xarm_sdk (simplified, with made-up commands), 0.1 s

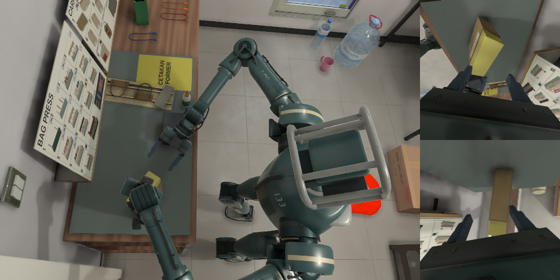R 490 -100 155, 49 74 -47, -87 37 -32, 82. L 531 39 278, 18 -35 -92, 94 -21 26, 76. Base. Camera 409 281 1259, -8 -40 -91, -99 -8 12
right.set_servo_cartesian([490.0, -100.3, 155.3, -145.5, 55.5, -83.5])
right.set_gripper_position(631)
left.set_servo_cartesian([530.6, 38.8, 278.4, 164.0, 16.8, 72.8])
left.set_gripper_position(591)
base.move(0.0, 0.0, 0.0)

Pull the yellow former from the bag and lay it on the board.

right.set_servo_cartesian([488.5, -88.0, 143.3, -152.1, 64.2, -90.2])
left.set_servo_cartesian([528.9, 32.8, 269.0, 169.5, 11.2, 69.6])
base.move(0.2, 0.0, 0.0)
